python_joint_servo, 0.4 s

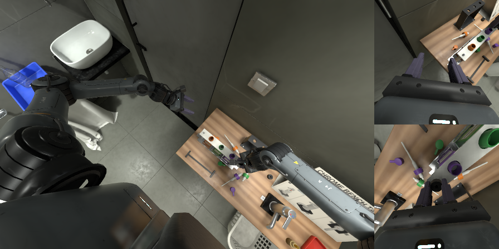R joints 80 27 -120 96 -56 -12 -169, 424 -154 1042, 0 0 -100, 57 82 0, 27. L joints 13 64 -42 108 -29 -5 -130, 469 240 1116, 47 -57 -67, -77 -64 0, 61. Torso joints 712. Base. Camera 200 34 1817, 24 21 -95, 66 -76 0
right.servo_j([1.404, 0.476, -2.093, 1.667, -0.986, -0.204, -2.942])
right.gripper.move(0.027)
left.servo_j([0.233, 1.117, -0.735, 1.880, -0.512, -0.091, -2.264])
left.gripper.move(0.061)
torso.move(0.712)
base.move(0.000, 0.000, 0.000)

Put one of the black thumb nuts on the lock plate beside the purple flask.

right.servo_j([1.394, 0.471, -2.096, 1.658, -0.978, -0.209, -2.946])
right.gripper.move(0.022)
left.servo_j([0.232, 1.118, -0.735, 1.880, -0.512, -0.090, -2.264])
